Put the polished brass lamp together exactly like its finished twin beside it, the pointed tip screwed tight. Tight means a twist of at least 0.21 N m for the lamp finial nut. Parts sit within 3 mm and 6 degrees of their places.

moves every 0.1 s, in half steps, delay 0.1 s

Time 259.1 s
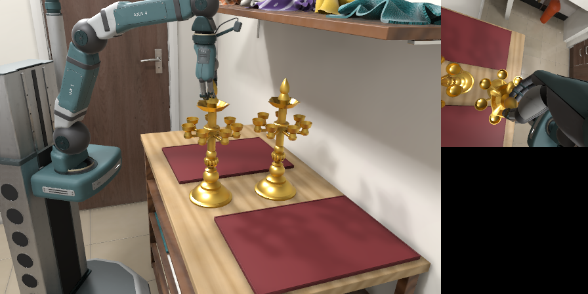C523 R501565511522580556472560425026t516526624i521567625m504567625e410531523

R487500509500614500500
R490498510500600500500
R493500507500580502500
R495500505500546502500
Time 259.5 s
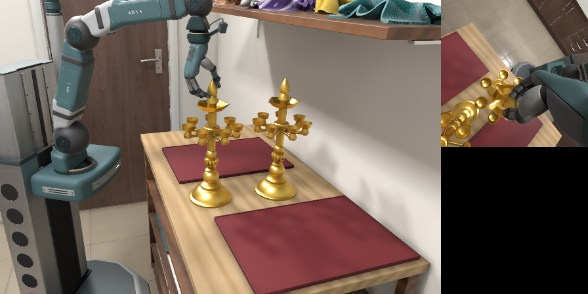C523 R500565511556580523427561469026t516526624i521567625m504567624e405530525

hold
R496498501500502500500
hold
hold
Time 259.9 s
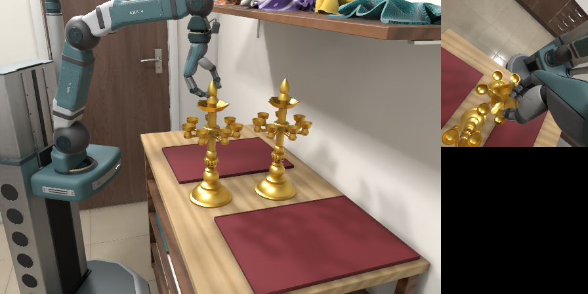C523 R500565511559580511422560485026t515525624i521566625m504567624e405530525

Rt501513497i499496499m500496499
Rt500504500i500499500m500499500
Rt500499500i500501500m500501500
Rt500497500i500503500m500503500
Rt500496499i500505500m500505500
hold
